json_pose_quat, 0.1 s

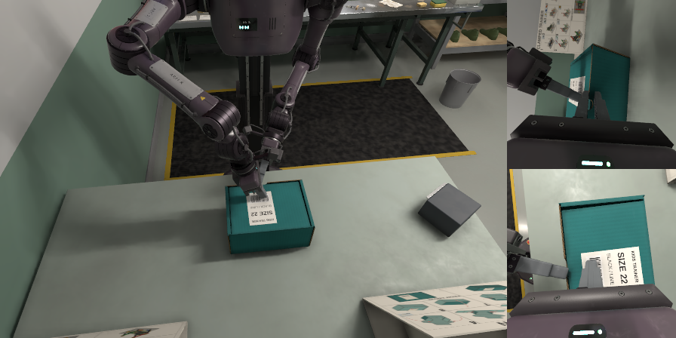R 537 -11 125, 4 37 -93, 100 2 5, 0. L 476 -16 112, 84 -35 -41, -44 -2 -90, 10. Base. Camera 1066 -61 839, -66 3 -75, 5 100 -1
{"right": {"position": [0.537, -0.011, 0.125], "rotation": [0.118, -0.683, -0.705, -0.151], "gripper": 0.000}, "left": {"position": [0.476, -0.016, 0.112], "rotation": [0.257, -0.530, 0.650, -0.480], "gripper": 0.010}, "base": [0.000, 0.000, 0.000]}

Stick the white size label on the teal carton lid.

{"right": {"position": [0.534, -0.011, 0.119], "rotation": [0.123, -0.683, -0.705, -0.144]}, "left": {"position": [0.476, -0.016, 0.099], "rotation": [0.248, -0.535, 0.659, -0.467], "gripper": 0.007}}
